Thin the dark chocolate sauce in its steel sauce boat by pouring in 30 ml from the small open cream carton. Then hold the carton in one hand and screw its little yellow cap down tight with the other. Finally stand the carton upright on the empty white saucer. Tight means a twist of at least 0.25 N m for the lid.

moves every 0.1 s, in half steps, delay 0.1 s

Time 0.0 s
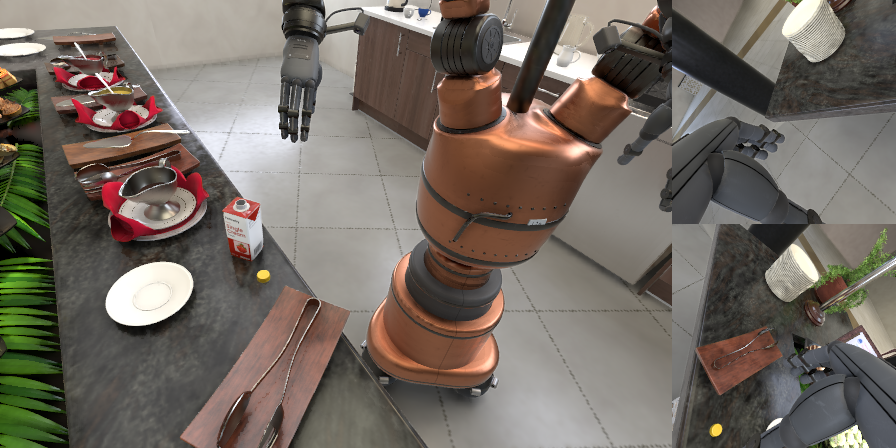C540 R494560386500600500489500401080t513490603i518589604m503590605r489590602e540471454 L598552342500600500510500600081t513510603i518411604m503411605r489410602e656472412

hold
R498504504496504498500
R493512510493512495500
R491518516488520493500
R487524520482526490500
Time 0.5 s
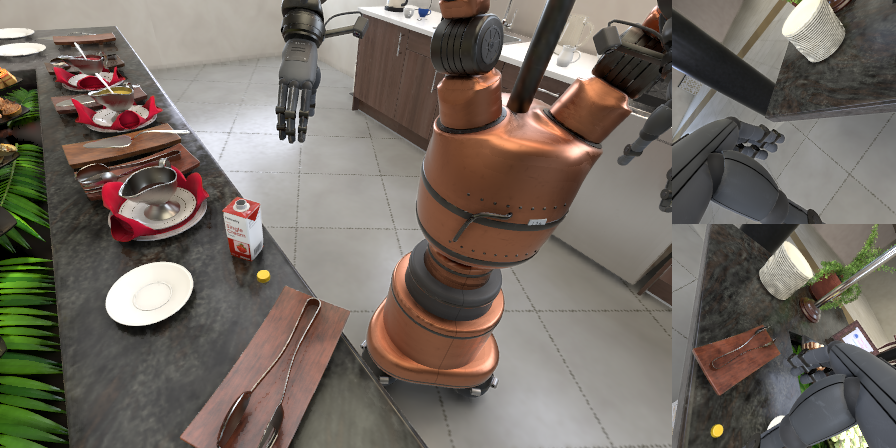C540 R494561387501600498485498401080t513490603i518589604m503590605r489590602e540471454 L598552342500600500510500600081t513510603i518411604m503411605r489410602e655472412

R485528524481530489500
R483530523481530488500
R485530524481530488500
R485530524481532489500
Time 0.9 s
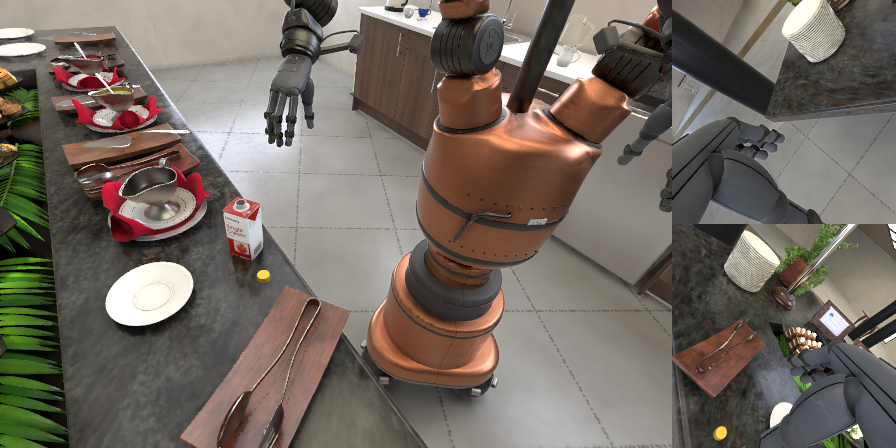C540 R490568392508598482462486408080t513490603i518589604m503590605r489590602e538472454 L598552342500600500510500600081t513510603i518411604m503411605r489410602e655472412

R484530526481532489500
R483530523481532489500
R483530525481532489500
R485530524481530489500
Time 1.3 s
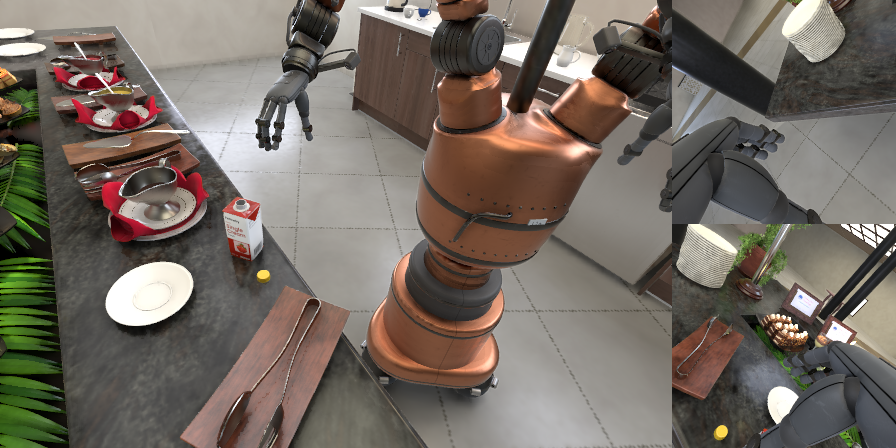C540 R487574397510594466441478423080t513490603i518589604m503590605r489590602e534474453 L598552342500600500510500600081t513510603i518411604m503411605r489410602e655472412

R485530524481530488500
R485530524481532488500
R485530524481532489500
R487530525481530489500
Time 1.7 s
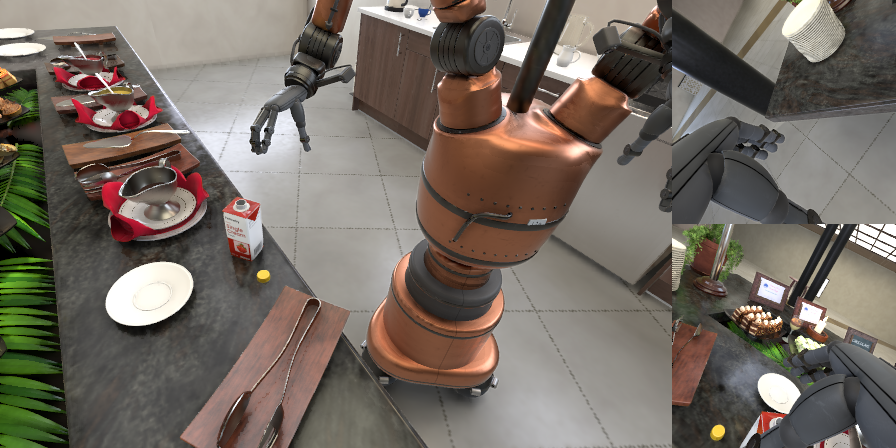C540 R484580401508587451423474442080t513490603i518589604m503590605r489590602e528478450 L598552342500600500510500600081t513510603i518411604m503411605r489410602e655472412

R487532525481530489500
R488532523481530488500
R488532523481530488500
R488532523481532489500
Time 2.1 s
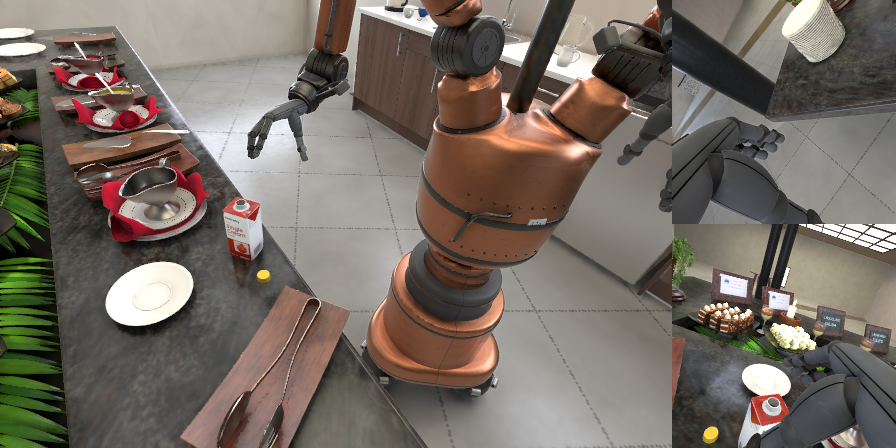C540 R481587406503578438410475464080t513490603i518589604m503590605r489590602e520485447 L598552342500600500510500600081t513510603i518411604m503411605r489410602e655472412

R489532521481532489500
R487532520481530488500
R487532520480530487500
R487534520481530489500
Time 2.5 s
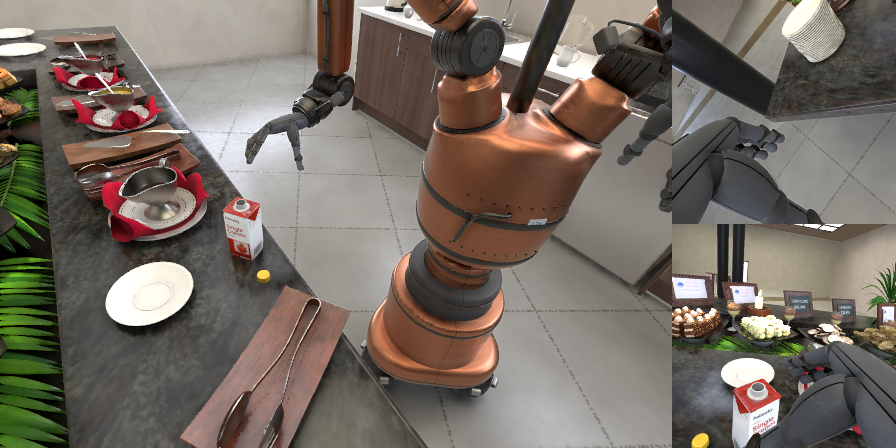C540 R478594410494569428403480490080t513490603i518589604m503590605r489590602e512493445 L598552342500600500510500600081t513510603i518411604m503411605r489410602e655472412

R488534519481530489500
R488536519481532489500
R487538516481532488500
R487540516481530488500
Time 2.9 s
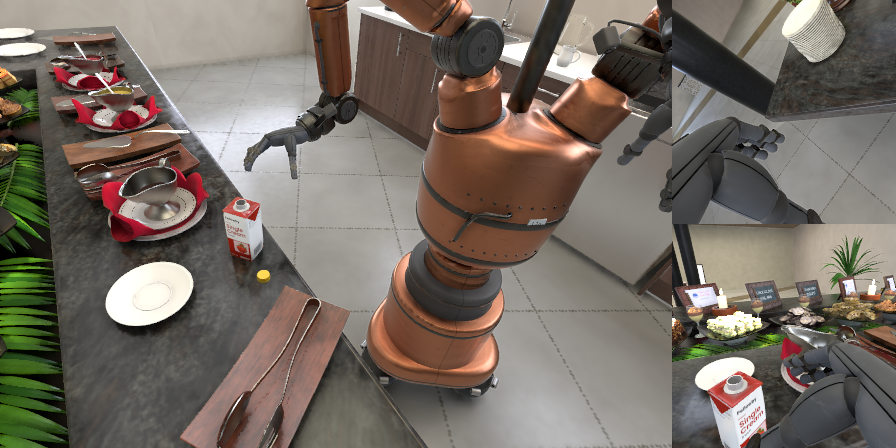C540 R474601414481559421402488515080t513490603i518589604m503590605r489590602e505504443 L598552342500600500510500600081t513510603i518411604m503411605r489410602e655472412

R485544509481528489500
R481550498484526491500
R482550486490518493500
R487544475495508496500
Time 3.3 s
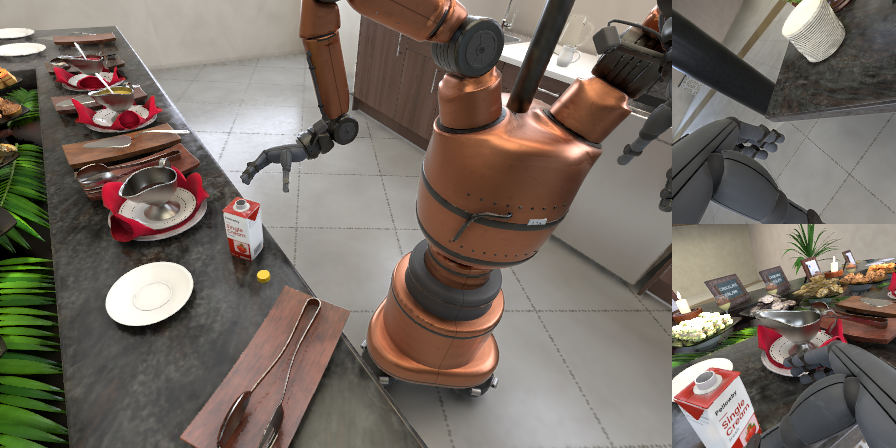C540 R470611415470551419406499535080t513490603i518589604m503590605r489590602e499515442 L598552342500600500510500600081t513510603i518411604m503411605r489410602e655472412

R492530477498502499500
hold
hold
hold
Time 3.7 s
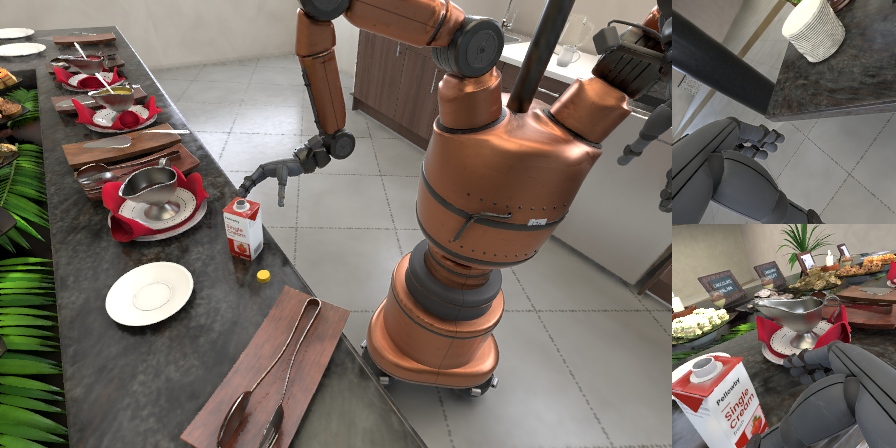C540 R469616411468550419407500537080t513490603i518589604m503590605r489590602e498522440 L598552342500600500510500600081t513510603i518411604m503411605r489410602e655472412

hold
R496510485t500505501i500495501m500495500r500495500
R489522469500498500500
R487530459500496500500m500495500r500495500
R486532457t500506501i500498501m500499500
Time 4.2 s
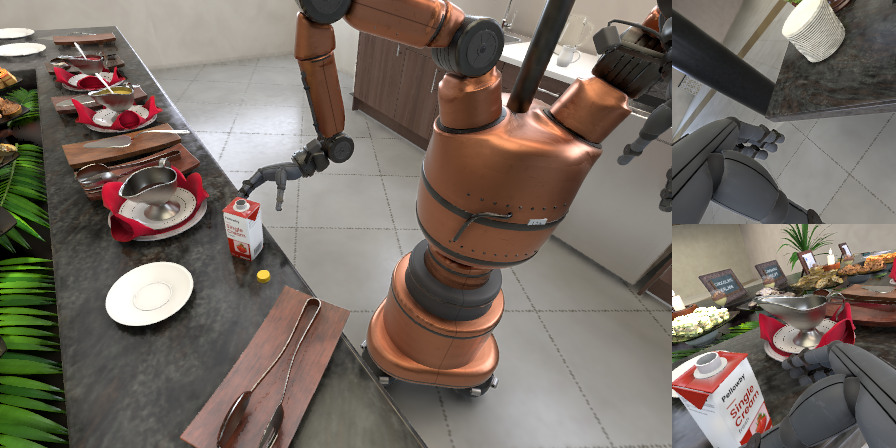C540 R468618408469550419407500536079t513493604i518585605m503586605r490586602e497524438 L598552342500600500510500600081t513510603i518411604m503411605r489410602e655472412

R485530454t500501500i500499500m500499500
R484526456m500499500
R488522462
R490516474
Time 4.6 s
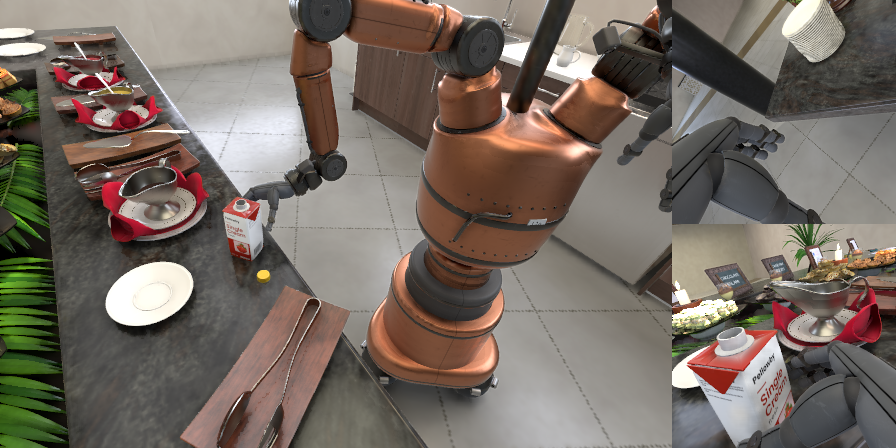C540 R464625399470550419406500535074t513496605i518583606m503584605r490584602e497530433 L598552342500600500510500600081t513510603i518411604m503411605r489410602e655472412

R495510487i500501500
R500502496
hold
R500498500
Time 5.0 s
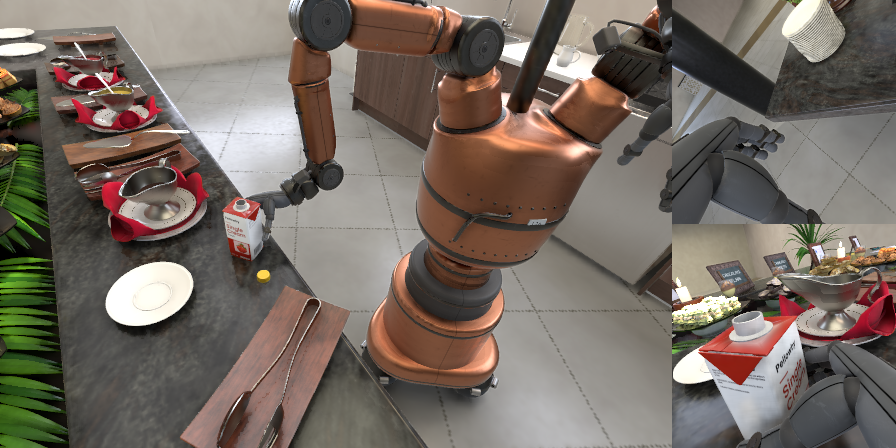C540 R463627395470550419406500535075t513496604i518584605m503584605r490584602e497533431 L598552342500600500510500600081t513510603i518411604m503411605r489410602e655472412

Rt500506500i500495500m500495500r500495500
R498500499
R499500497500498500500m500495500r500495500
R499500497t500505500i500496500m500495500r500495500
Rt500505500i500496500m500495500r500495500
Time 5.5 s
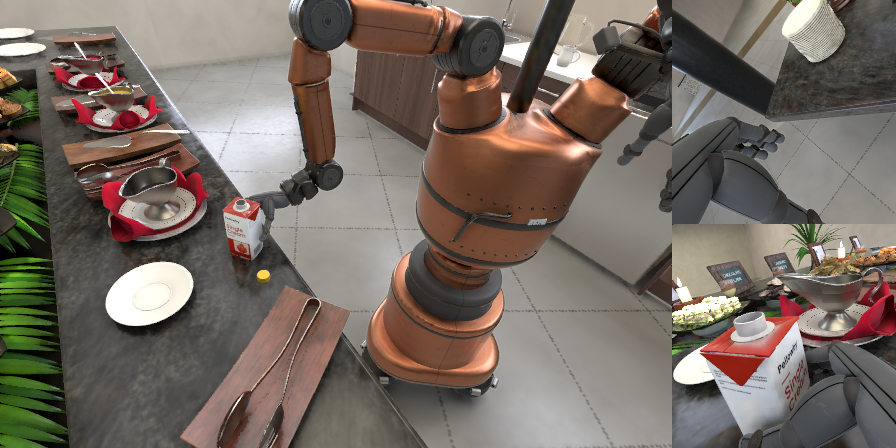C540 R463627395470550419406500534065t513501604i518579605m503579605r490579602e497533431 L598552342500600500510500600081t513510603i518411604m503411605r489410602e655472412

Rt500505500i500496500m500495500r500495500
Rt500505500i500496500m500495500r500495500
Rt500505500i500496500m500495500r500495500
Rt500505500i500496500m499500500r500495500
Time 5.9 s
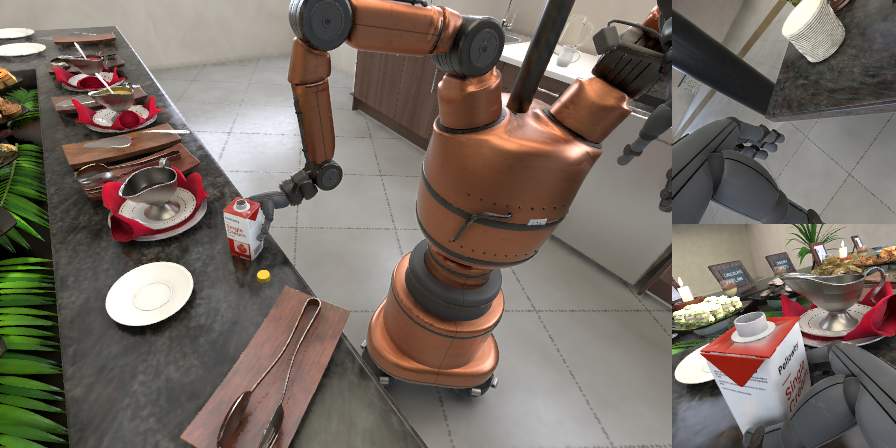C540 R463627395471550418406500534055t513506604i518574605m503574605r490574602e497533431 L598552342500600500510500600081t513510603i518411604m503411605r489410602e655472412

Rt499500500i500496500m500501500r500501500
Rt500502500i500500499m500499500r499500500
Rt500507500i500498500m500497500r500499500
Rt500512500i500496500m500496500
